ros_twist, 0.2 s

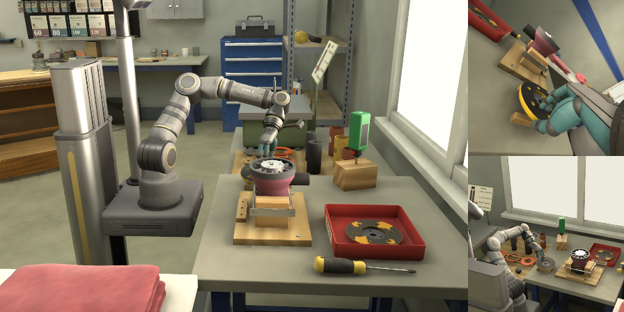R 407 2 55, -6 -21 -97, -44 -87 22, 24, tips 13 21 104, 18 55 106, 4 61 105. Base. Camera 397 -1211 521, -7 94 -34, 100 7 -2

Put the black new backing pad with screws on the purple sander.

twist: {linear: {x: -0.001, y: 0.005, z: -0.023}, angular: {x: -0.31, y: 0.05, z: -0.01}}
gripper: {position: 0.010}
thumb: {thumb_x: 0.000, thumb_y: 0.000, thumb_z: 0.000}
index: {index_x: 0.000, index_y: 0.000, index_z: 0.000}
middle: {middle_x: 0.000, middle_y: 0.000, middle_z: 0.000}
cmd_vel: {linear: {x: 0.000, y: 0.000}, angular: {z: 0.00}}
